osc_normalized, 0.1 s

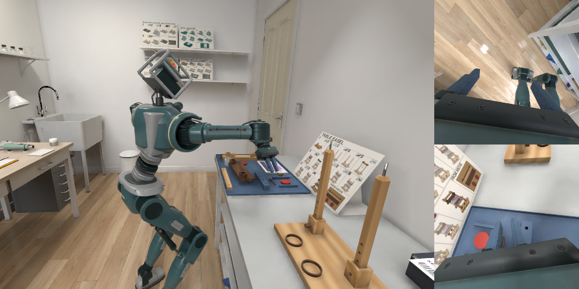R 420 -447 100, -18 -69 -70, -97 25 0, 20. L 330 332 135, 0 0 -100, 0 -100 0, 110. Base. Camera -469 -1022 514, 63 73 -28, 76 -65 3

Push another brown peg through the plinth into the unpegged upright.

[0.079, 0.084, -0.027, 0.009, -0.002, -0.083, 0.64, 0.000, 0.000, 0.000, 0.000, 0.000, 0.000, -1.00, 0.000, 0.000, 0.000]
